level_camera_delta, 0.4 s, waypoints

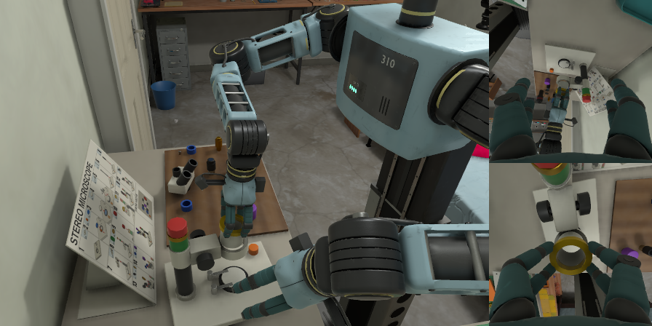R -16 587 582, -11 99 -4, -15 2 99, 45, tips 19 -30 130, 19 31 131, -19 31 131, -19 -30 131. L 64 464 337, -25 84 49, -89 0 -46, 112, tips 19 66 131, 19 -66 131, -19 -66 131, -19 66 131. Base. Camera 811, 1 59 81, 100 -1 0

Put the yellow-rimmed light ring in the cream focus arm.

R503505501499500502485t499518496i501470490m501470490r501528491 L500500500 B500500500
